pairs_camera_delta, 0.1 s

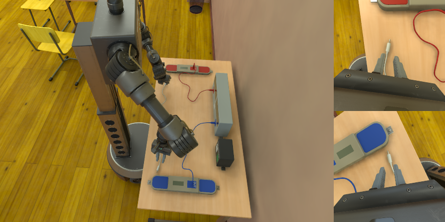R -37 281 1263, -11 83 54, -95 -26 20, 24. L -15 -211 1619, 17 23 96, 92 30 -24, 24. Base. Camera 1248, 0 -58 -81

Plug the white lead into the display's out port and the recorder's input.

R: position x=-5 y=+5 z=+13 rotation rx=-1.7 ry=-1.6 rz=+0.0 | L: position x=-4 y=+1 z=+13 rotation rx=+0.9 ry=-1.0 rz=-0.4 | base forward=+0 left=+0 turn_left=+0.0
